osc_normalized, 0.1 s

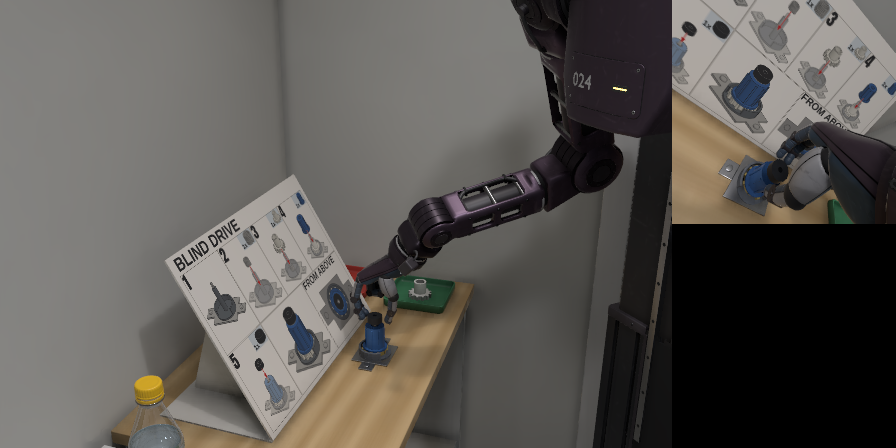R 240 -347 77, 0 2 -100, 61 -79 -2, 33, tips 13 16 104, 20 62 105, 5 62 105, -8 34 55, -18 33 50. Base. Camera 728 666 674, -36 -86 -36, -92 39 -2

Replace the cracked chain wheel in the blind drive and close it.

[0.000, -0.003, -0.002, 0.001, 0.007, -0.297, 0.19, 0.000, 0.000, 0.000, 0.000, 0.000, 0.000, 0.000, 0.000, 0.000, 0.000, 0.000, 0.000, 0.000, 0.000, 0.000, 0.000, 0.000, 0.000]
